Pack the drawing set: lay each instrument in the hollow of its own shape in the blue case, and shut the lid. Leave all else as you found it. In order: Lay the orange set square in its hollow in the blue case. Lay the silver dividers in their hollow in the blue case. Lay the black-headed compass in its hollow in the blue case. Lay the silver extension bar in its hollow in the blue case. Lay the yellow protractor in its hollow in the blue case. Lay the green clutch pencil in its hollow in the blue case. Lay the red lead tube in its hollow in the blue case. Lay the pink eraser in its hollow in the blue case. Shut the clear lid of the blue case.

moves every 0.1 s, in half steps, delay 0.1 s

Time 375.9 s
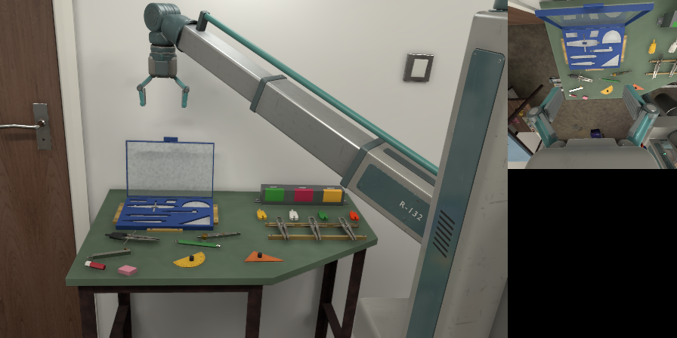C522 R445576549500600500600500509096e463528534

hold
R500502500
R500506500
R503522497500498500500
R509542492500496500500
R528566480500486500500
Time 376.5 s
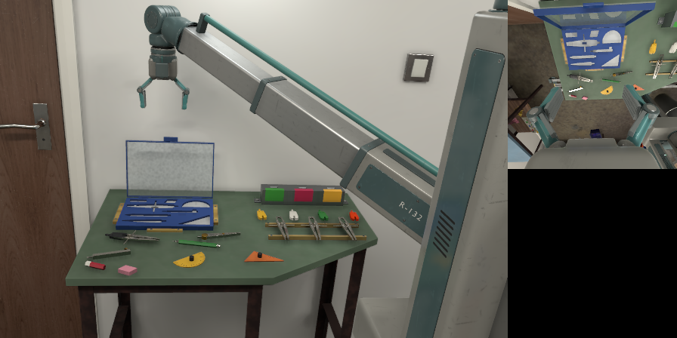C522 R446579548500600500599500510096e464531534

R553584463500476500460
R582596442500464500460
R608600422500456500460
R622602412500450500460
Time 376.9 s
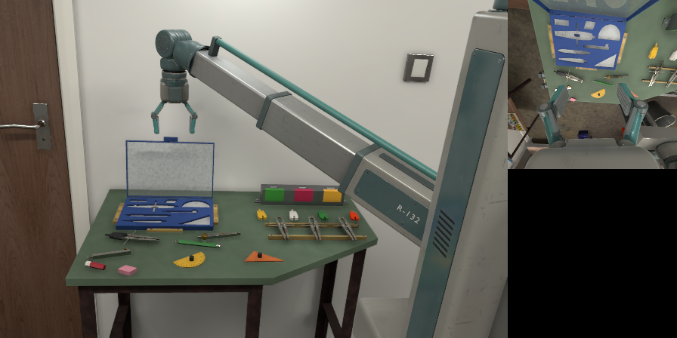C522 R458595539500600500596500529067e477546524

R630602408500448500460
R631602409500446500500
R631602409500446500500
R630602408500448500500
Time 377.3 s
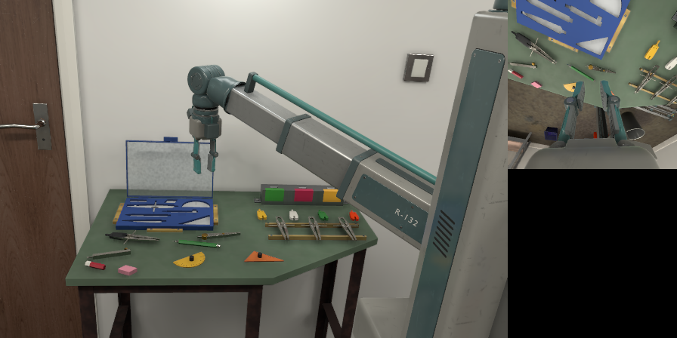C522 R481614523500600500581500559027e500563508

R628600409500448500500
R627600410499448499500
R621600416499450499500
R602592427499456499500
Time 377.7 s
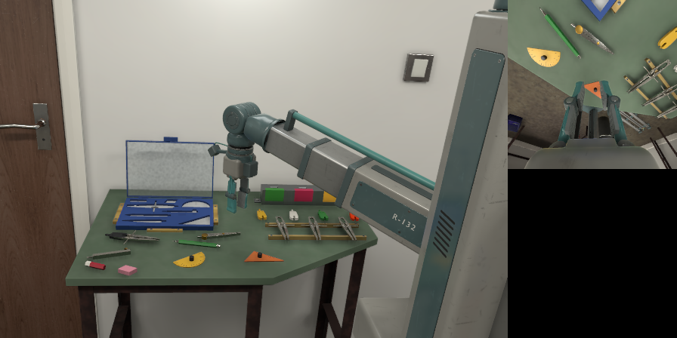C522 R504632507500600500558500581027e523580491

R577580445500466500500
R546558467500478500500
R522536483
R506516495
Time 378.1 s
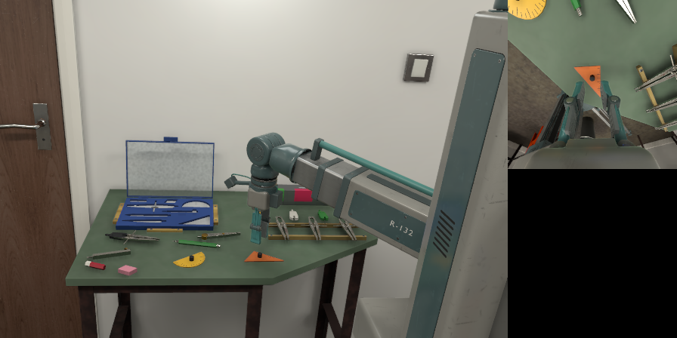C522 R515644499500600500544500590027e534590483

R501506499
hold
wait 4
R500504500
R500508500
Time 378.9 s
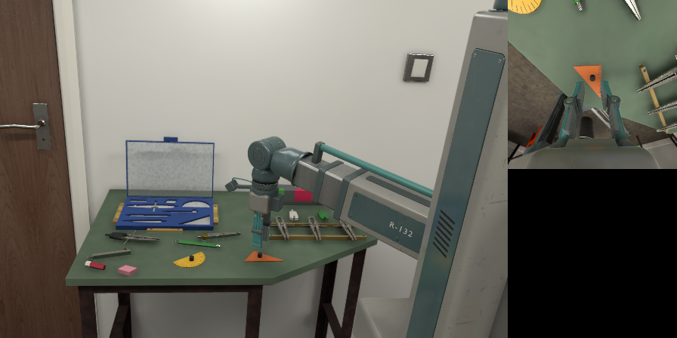C522 R515645499500600500544500590027e534591483

R503520500
R503530500
R501538501
R500540500
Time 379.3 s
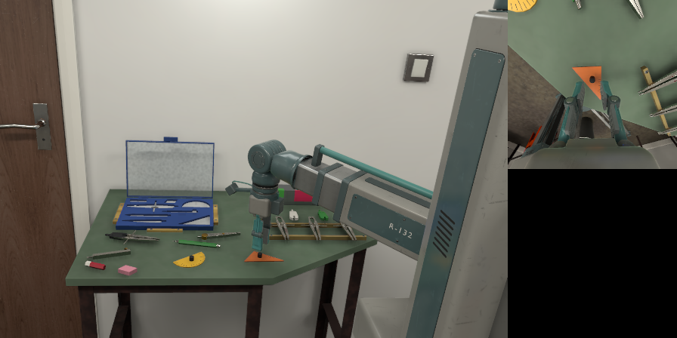C522 R515648499500600500544500590027e534594483

R500530500
R500518500
R500508500
hold
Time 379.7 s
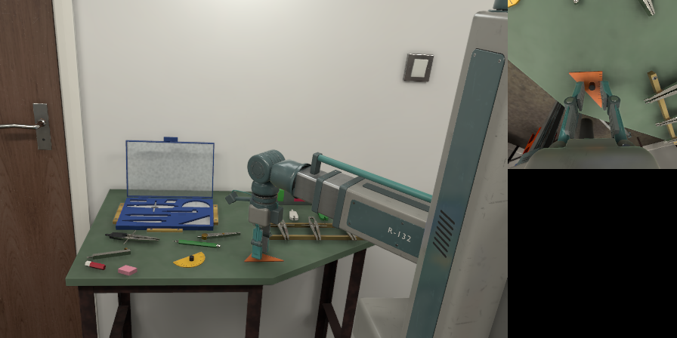C522 R515653499500600500544500590027e534598483

hold
R500500500500500500482
hold
hold
hold
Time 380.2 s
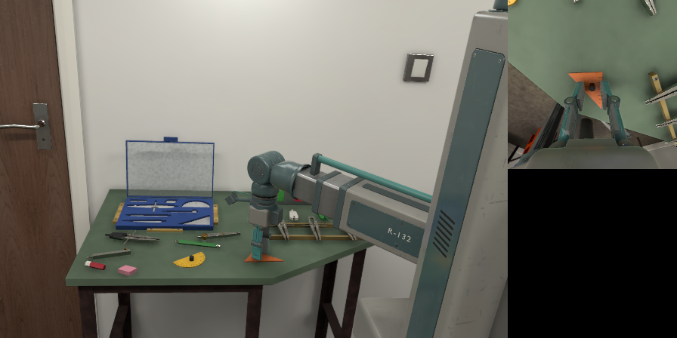C522 R515654499500600500544500590023e534598483

hold
R500500500500500500497
hold
hold
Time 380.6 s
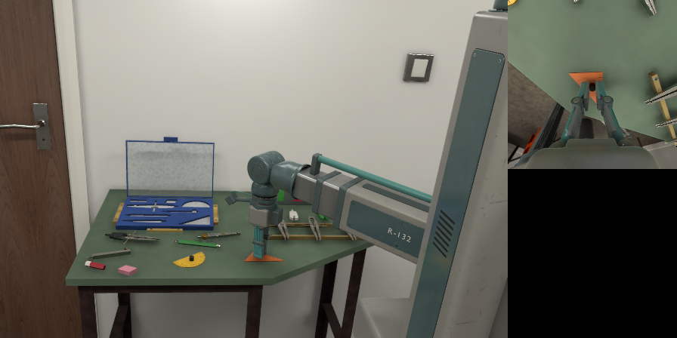C522 R515654499500600500544500590010e534598483

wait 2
R500494500
R500484500
R497466503500506500500
R493452507500516500500
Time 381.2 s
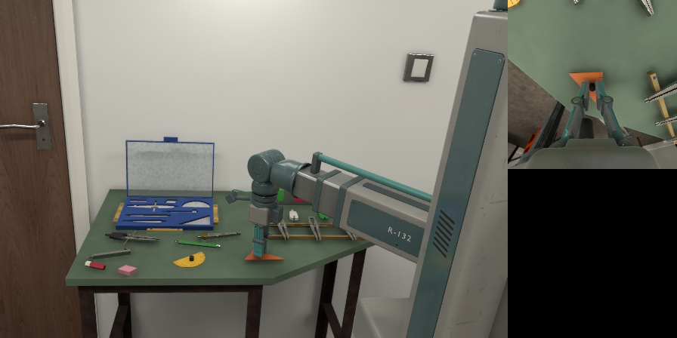C522 R515651499500600500545500589010e534596483

R481454517500538500500
R467464529500562500500
R451482544500586500500
R441492553500602500500
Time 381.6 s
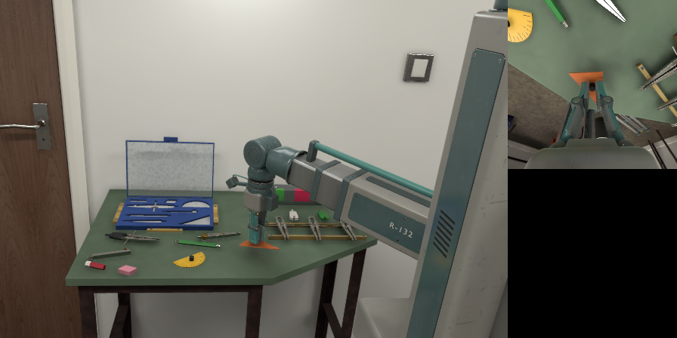C522 R510644504500600500572500570010e529590488

R436498558500610500500
R435500559500612500500
R433500560500614500500
R433500560500614500500
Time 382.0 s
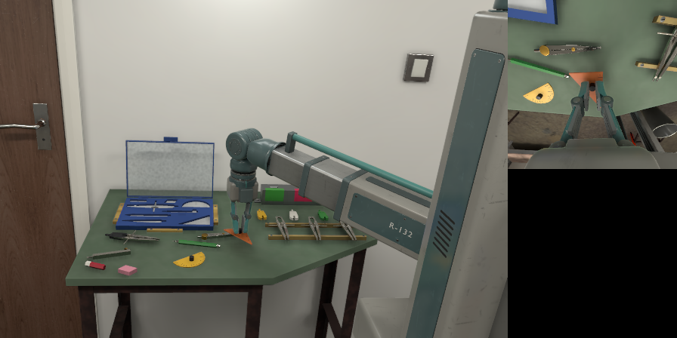C522 R498644514500600500600500509010e517589498

R433500560500614500500
R433500560500614500500
R433500560500614500500
R433502560501612501500
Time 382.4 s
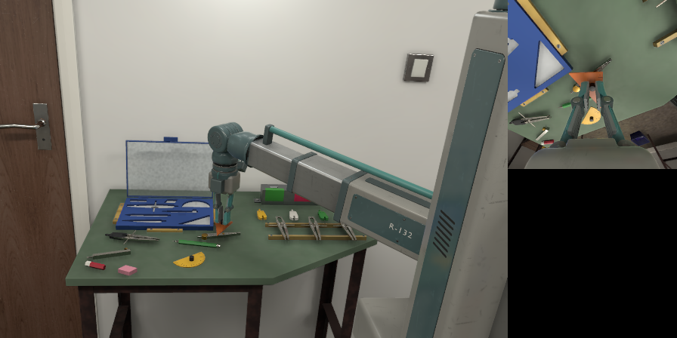C522 R486644525500600500582500443010e505589509

R436504558501612501500
R439506555500608500500
R449510545500594500500
R461514535500572500500
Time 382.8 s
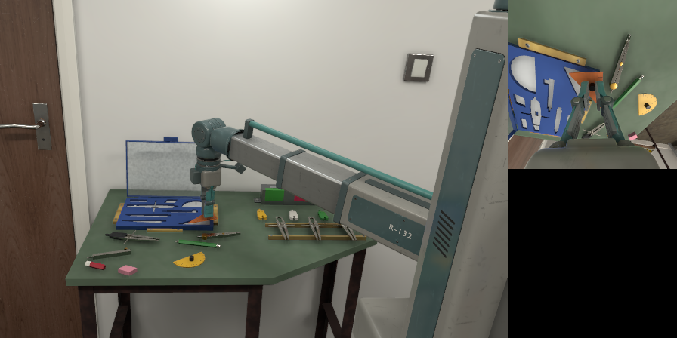C522 R475645535500600500530500405010e494590519

R478516520501546501500
R490516509
R497512503500508500500
hold
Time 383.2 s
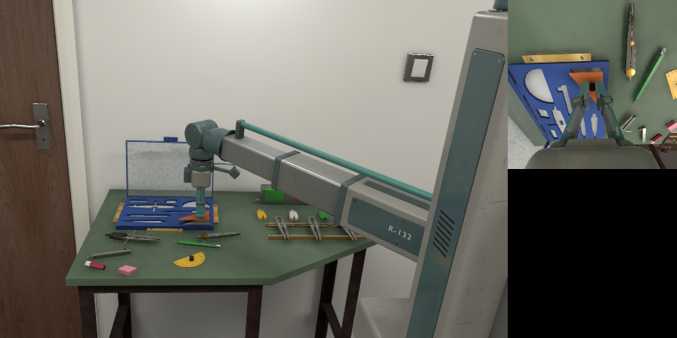C522 R472648537500600500510500400010e491592521

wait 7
R500502500
R500504500
R503508500
R503512500
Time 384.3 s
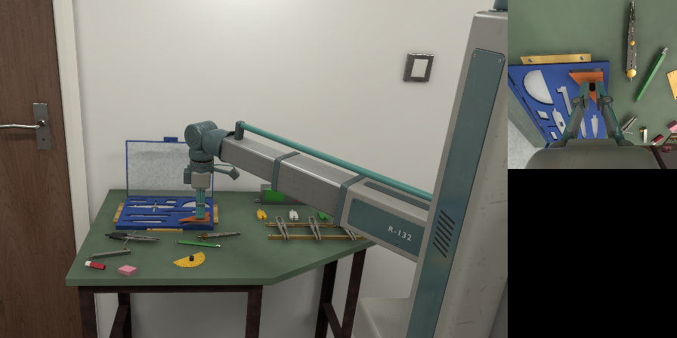C522 R472648537500600500510500400010e491593521

R503516500497500500500
R500516500
R500512500
R500508500
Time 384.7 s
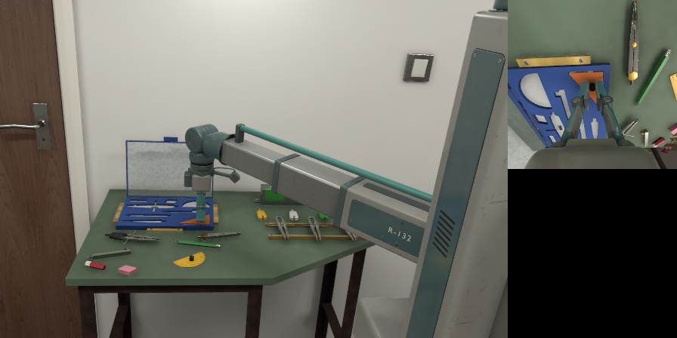C522 R473651537500600499510499400010e491595522

hold
hold
hold
R500500500500500500506
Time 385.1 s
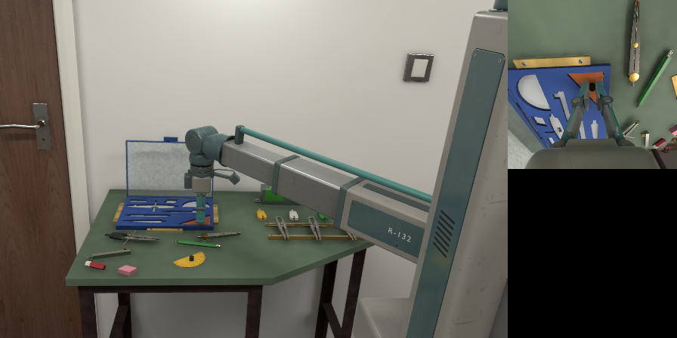C522 R473652537500600499510499400010e492596522

hold
hold
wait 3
R500494500
R500486500
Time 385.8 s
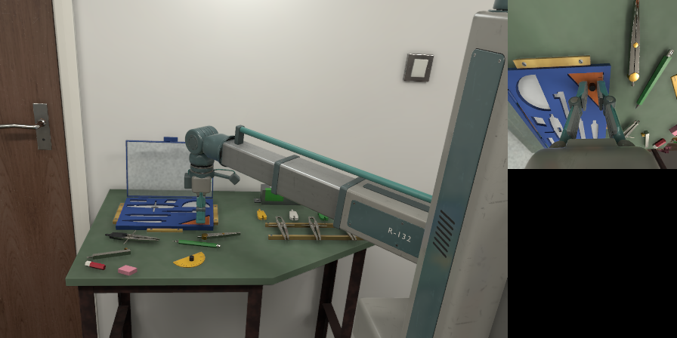C522 R473652537500600499510499400016e492596522

R504470496
R509460489500496500500
R521462473500492500500
R533474456501486499515
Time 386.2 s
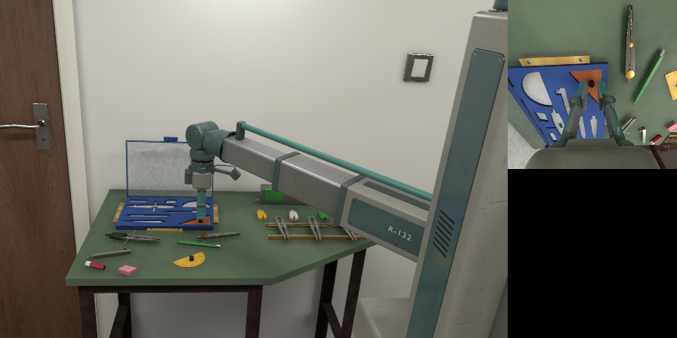C522 R474646536500600499511499401016e493590520

R547490442503482500500
R553502436503480500500
R547514442501482501500
R535520455500486500500
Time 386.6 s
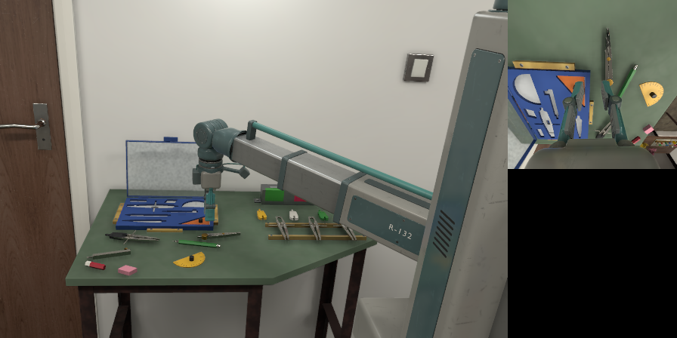C522 R482645526500600500521500402031e502590509

R520520474
R509514489
hold
hold
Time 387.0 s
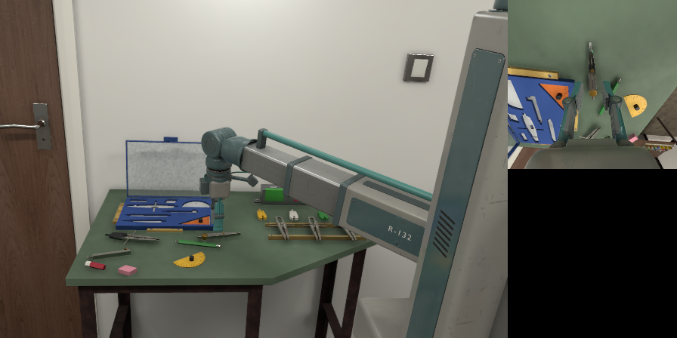C522 R485648522500600500526500403031e505593506

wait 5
R500502500
R500506500
R500514500
R500522500
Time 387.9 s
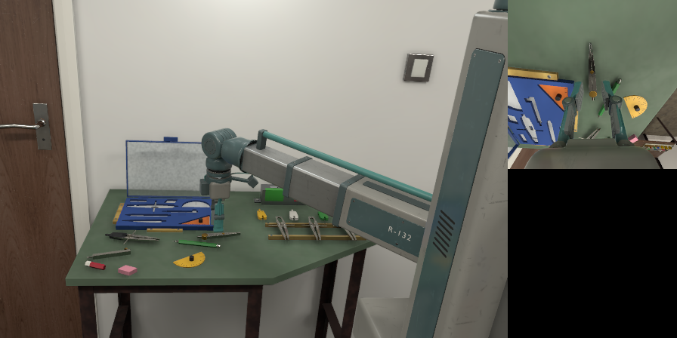C522 R485648522500600500526500403031e505593506

R500528500
R500528500
R500522500
R500514500
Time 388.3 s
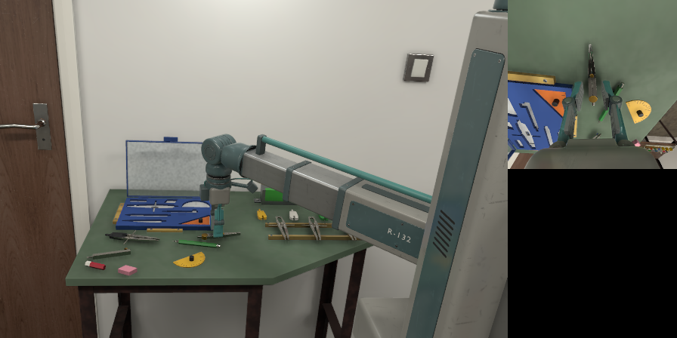C522 R485653522500600500526500403031e505597506

hold
hold
R500500500500500500480
hold
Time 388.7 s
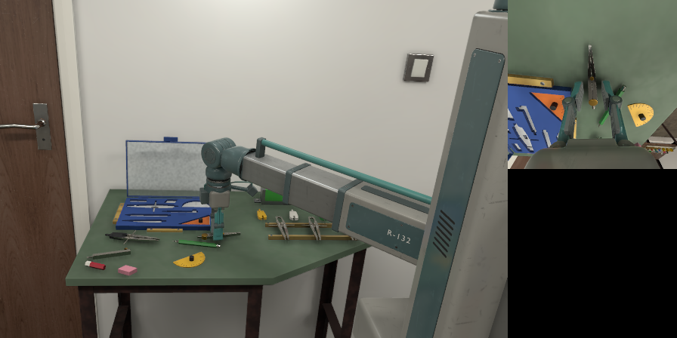C522 R485654522500600500526500403031e505598506

hold
hold
hold
hold
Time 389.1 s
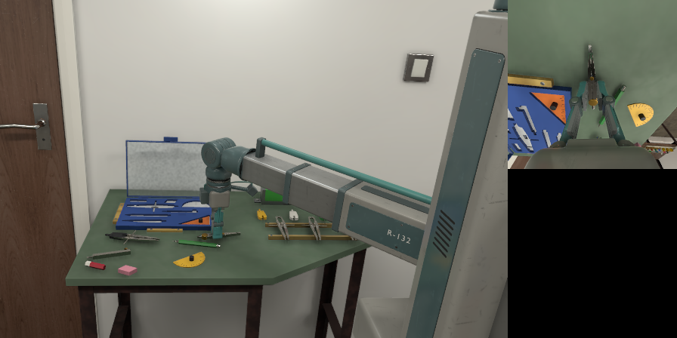C522 R485654522500600500526500403014e505598506

hold
R500500500500500500496
R500500500500500500505
hold
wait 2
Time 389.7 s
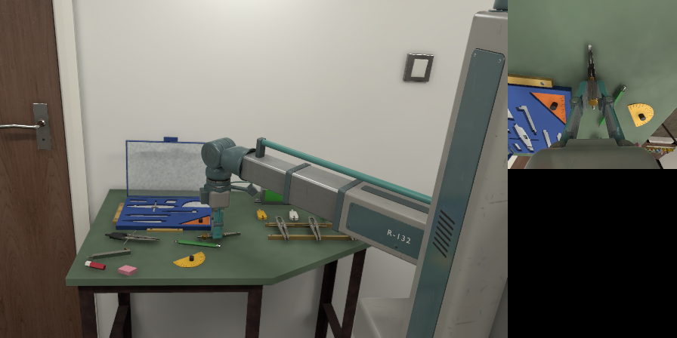C522 R485654522500600500526500403014e505598506

hold
R500494500
R500484500
R497464500500494500500
R491450502500484500500
R480450505500462500500
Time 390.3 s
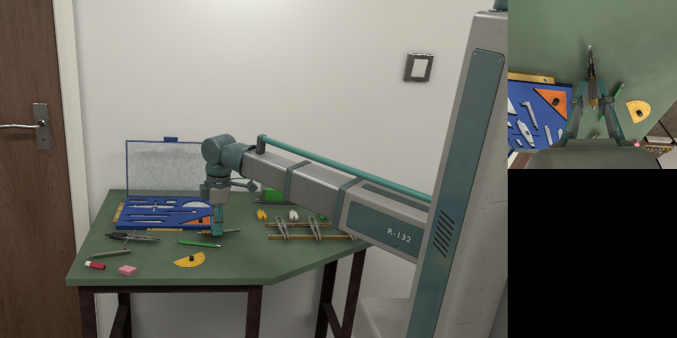C522 R485649522500600500529500404014e504594506

R467460508500438500500
R451476512500412500500
R440490514500396500500
R434498516500388500500
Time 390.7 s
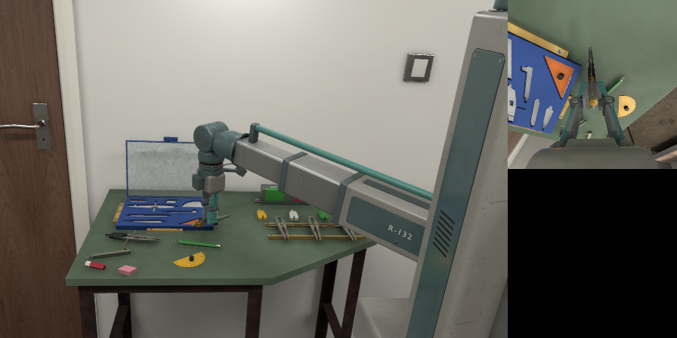C522 R477644524500600500570500428014e497589508

R431500516500386500500
R431500516500386500500
R431500516500386500500
R431500516500386500500
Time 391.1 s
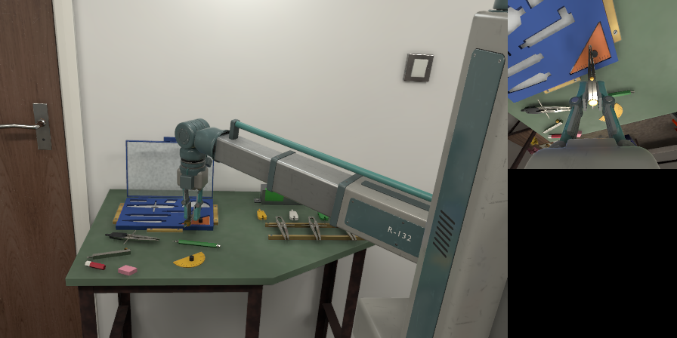C522 R465644527500600500600500490014e485589512

R431500516500386500500
R431500516500386500500
R431500516500384500500
R431500516500384500500
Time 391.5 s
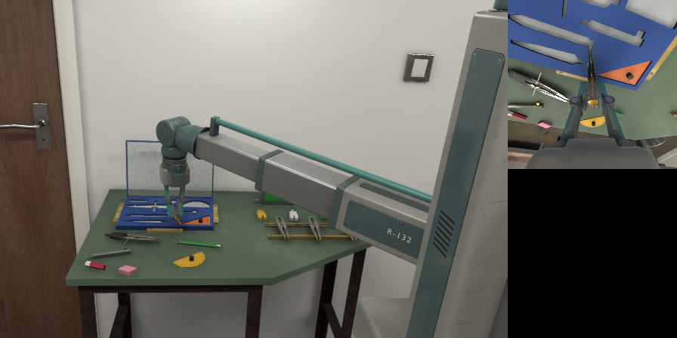C522 R453644530500600500582500557014e473589515

R433500515500386500500
R433502515500386500500
R437506514500390500500
R447512513500406500500
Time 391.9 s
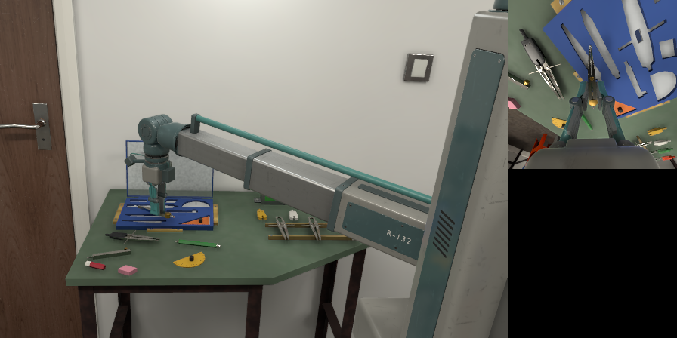C522 R441644532500600500526500597014e461589518

R461516511500428500500
R478518506500454503500
R489516502500476503500
R497512500
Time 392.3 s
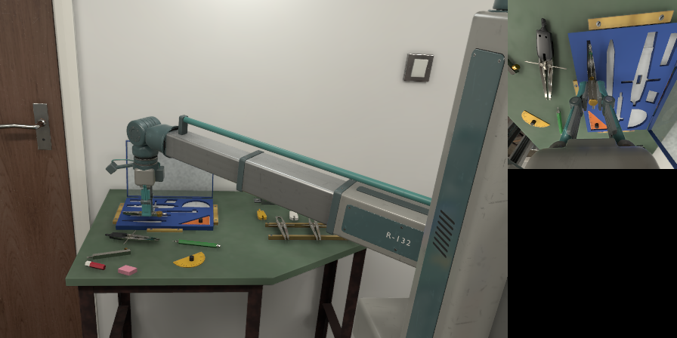C522 R435647534500600500491500600014e456592520

R500506500500498500500
hold
hold
hold
R500500500
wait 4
R500502500
R500508500
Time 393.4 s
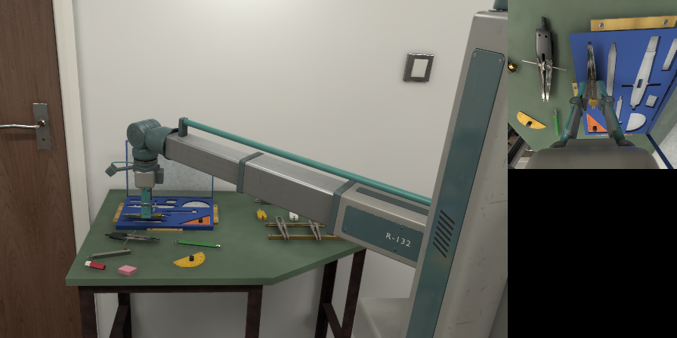C522 R435648534500600500490500600014e456593520

R500512500497500500500
R500516500
R500514500
R500512500
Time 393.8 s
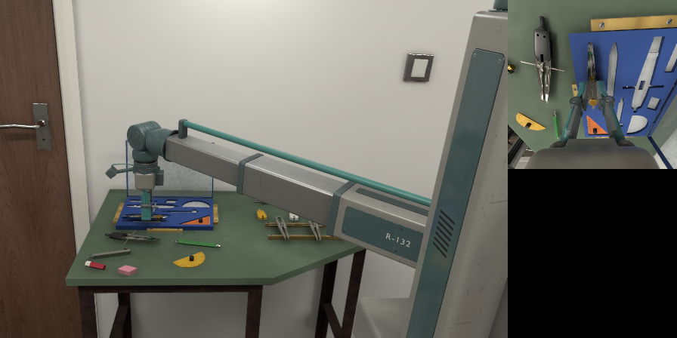C522 R435650534500600499490501600014e456595520

hold
hold
hold
R500500500500500500510
R500500500500500500506
